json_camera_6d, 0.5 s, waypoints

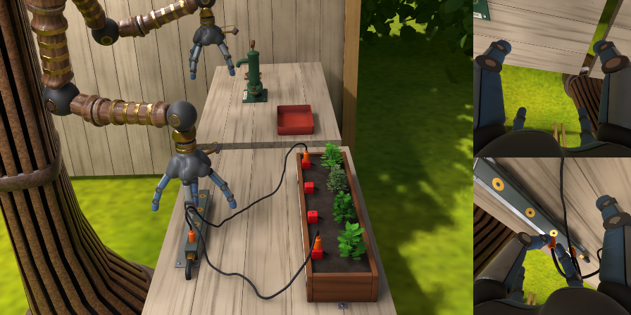R -125 140 1556, 8 90 44, -6 44 -90, 12, tips 0 -15 179, 115 0 177, 2 16 180, -115 0 177. L -104 -369 2192, 6 89 46, 78 25 -58, 195, tips 0 110 179, 110 0 179, 0 -110 179, -110 0 179. Base. Camera 1731, -6 -89 -46
{"right": {"position": [-0.125, 0.140, 1.556], "rotation": [0.995, -0.042, -0.092, -0.064, 0.441, -0.895], "gripper": 0.012, "thumb": [0.000, -0.015, 0.179], "index": [0.115, 0.000, 0.177], "middle": [0.002, 0.016, 0.180], "ring": [-0.115, 0.000, 0.177]}, "left": {"position": [-0.104, -0.369, 2.192], "rotation": [0.626, -0.388, 0.676, 0.777, 0.246, -0.579], "gripper": 0.195, "thumb": [0.000, 0.110, 0.179], "index": [0.110, 0.000, 0.179], "middle": [0.000, -0.110, 0.179], "ring": [-0.110, 0.000, 0.179]}, "base": [0.000, 0.000, 0.000]}

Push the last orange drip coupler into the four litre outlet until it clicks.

{"right": {"position": [-0.123, 0.143, 1.550], "rotation": [0.995, -0.041, -0.094, -0.067, 0.435, -0.898], "gripper": 0.000, "thumb": [0.000, -0.005, 0.173], "index": [0.115, 0.000, 0.177], "middle": [0.000, 0.000, 0.171], "ring": [-0.115, 0.000, 0.177]}, "left": {"position": [-0.105, -0.369, 2.193], "rotation": [0.626, -0.388, 0.676, 0.777, 0.245, -0.579], "gripper": 0.195, "thumb": [0.000, 0.110, 0.179], "index": [0.110, 0.000, 0.179], "middle": [0.000, -0.110, 0.179], "ring": [-0.110, 0.000, 0.179]}, "base": [0.000, 0.000, 0.000]}
